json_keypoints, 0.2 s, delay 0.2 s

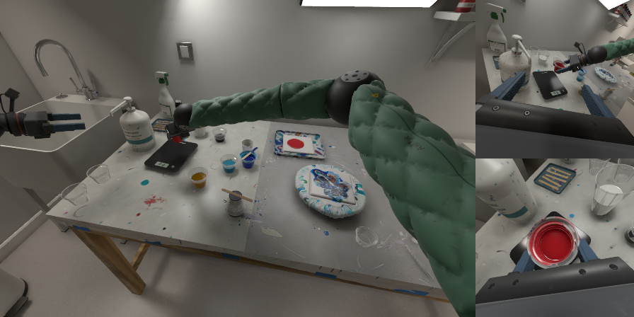R 825 420 118, 48 52 -71, 73 -68 0, 65. L 628 656 264, 73 -63 -25, -63 -77 11, 110. Camera 145 24 584, 76 14 -63, 18 -98 0
{"right": {"points": [767.5, 357.6, 203.3, 793.9, 448.7, 118.3, 856.2, 390.7, 118.2]}, "left": {"points": [540.5, 731.6, 294.8, 587.8, 605.7, 271.8, 669.1, 706.0, 256.9]}}

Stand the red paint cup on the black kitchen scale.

{"right": {"points": [757.0, 386.7, 144.2, 784.2, 477.4, 59.5, 845.4, 420.5, 59.4]}, "left": {"points": [540.6, 731.6, 294.6, 587.9, 605.6, 271.5, 669.2, 706.0, 256.8]}}
